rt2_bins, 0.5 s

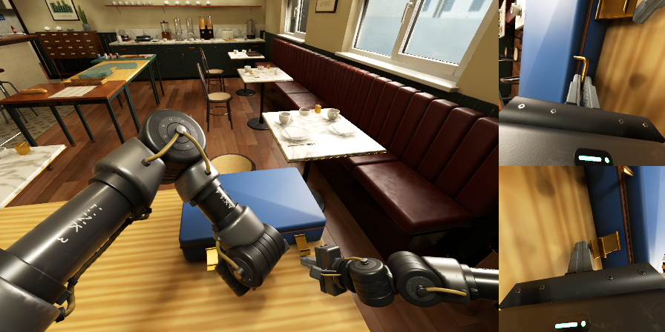R 498 -138 30, 57 48 -66, 69 16 71, 0. L 509 5 92, 74 -17 -65, -67 -16 -72, 8. Base. Head 4 36. Camera 135 5 637, 81 6 -59, 7 -100 0

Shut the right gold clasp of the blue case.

0 129 127 135 128 128 130 254 128 128 128 128 128 128 243 128 128 128 128 128
